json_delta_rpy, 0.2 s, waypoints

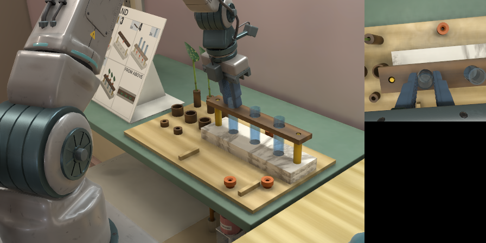R 619 217 126, 21 0 -98, -2 -100 0, 23. Camera -136 -553 624, 55 70 -45, 77 -64 -7

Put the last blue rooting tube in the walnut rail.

{"arm": {"position": {"x": 0.1, "y": 0.2, "z": -1.1}, "grip": 0.37}}
